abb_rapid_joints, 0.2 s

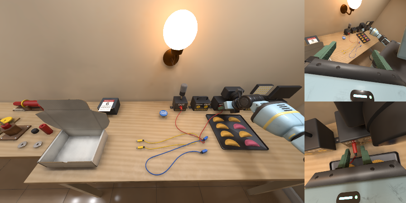R joints 76 51 -56 61 66 -51 5, 669 -498 875, 57 0 -82, 1 -100 0, 32. L joints 64 76 36 133 -49 86 31, 240 282 1351, 57 -72 -41, -72 -67 18, 110. Torso joints 458. Base. Head 0 41. Camera 165 0 1382, 75 0 -66, 0 -100 0
T_ROB_R: MoveAbsJ [76.2,51.1,-56.2,60.9,66.0,-50.5,5.4], vmax, fine, tool0;
T_ROB_R: g_MoveTo 32.0;
T_ROB_L: MoveAbsJ [64.1,75.6,35.8,133.4,-49.4,85.8,30.8], vmax, fine, tool0;
T_ROB_L: g_MoveTo 110.0;
Set_torso [457.8];
Set_base [0.0,0.0,0.0];
Set_head [-0.1,41.3];

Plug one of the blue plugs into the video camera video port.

T_ROB_R: MoveAbsJ [76.1,51.4,-56.2,61.6,66.0,-50.8,5.7], vmax, fine, tool0;
T_ROB_L: MoveAbsJ [64.2,75.6,35.9,133.4,-49.4,85.8,30.8], vmax, fine, tool0;
